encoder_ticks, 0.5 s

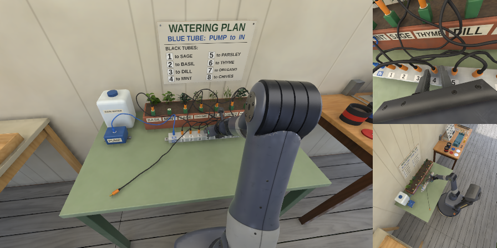R joints 13 32 100 71 25 -94, 593 -31 50, 65 26 -71, 36 -93 -1, 25. Torso joints 375. Base. Head -6 41. Camera 25 145 609, 75 -7 -66, -10 -100 0
2197,2411,3185,2851,2337,977,25,375,0,0,2048,1983,2517

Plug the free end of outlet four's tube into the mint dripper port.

2225,2342,3220,2781,2370,1036,25,375,0,0,2048,1984,2517
